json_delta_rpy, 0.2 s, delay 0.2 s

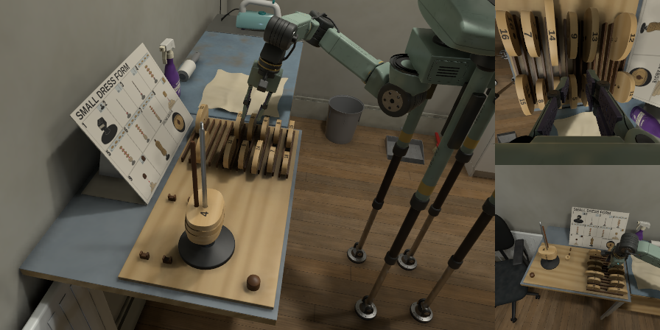R 679 114 148, 23 3 -97, 97 -9 23, 30. Base. Camera 643 1059 756, 3 -76 -65, -100 -8 4

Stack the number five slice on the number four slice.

{"arm": {"position": {"x": 0.4, "y": -20.8, "z": -20.9}, "rotation": {"roll": 0.1, "pitch": 4.0, "yaw": -0.3}}}
